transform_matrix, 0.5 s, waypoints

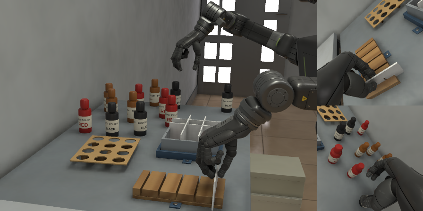R 529 -168 984, 0 0 -100, 98 21 0, 44, tips 15 17 124, 23 76 125, 6 76 125, -10 40 66, -21 39 60. L 560 497 864, 0 0 -100, -96 29 0, 3, tips 15 -37 124, 24 -53 126, 6 -55 125, -10 -40 66, -21 -39 60. Base. Camera 767 1329 1243, -9 -96 -26, -100 8 2
right matrix: -0.214 0.977 -0.001 0.529 0.977 0.214 0.001 -0.168 0.001 -0.001 -1.000 0.984; gripper: 0.044; thumb: 0.015 0.017 0.124; index: 0.023 0.076 0.125; middle: 0.006 0.076 0.125; ring: -0.010 0.040 0.066; little: -0.021 0.039 0.060
left matrix: -0.288 -0.958 -0.002 0.560 -0.958 0.288 -0.002 0.497 0.003 0.002 -1.000 0.864; gripper: 0.003; thumb: 0.015 -0.037 0.124; index: 0.024 -0.053 0.126; middle: 0.006 -0.055 0.125; ring: -0.010 -0.040 0.066; little: -0.021 -0.039 0.060
base: 0.000 0.000 0.000

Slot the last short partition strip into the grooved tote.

right matrix: -0.213 0.977 0.002 0.529 0.977 0.213 0.003 -0.169 0.002 0.002 -1.000 0.984; gripper: 0.043; thumb: 0.015 0.018 0.124; index: 0.024 0.076 0.125; little: -0.021 0.038 0.060
left matrix: -0.291 -0.957 -0.001 0.559 -0.957 0.291 0.005 0.488 -0.004 0.002 -1.000 0.914; gripper: 0.000; thumb: 0.017 -0.051 0.119; index: 0.022 -0.044 0.123; middle: 0.006 -0.049 0.122; ring: -0.010 -0.040 0.063; little: -0.021 -0.039 0.057
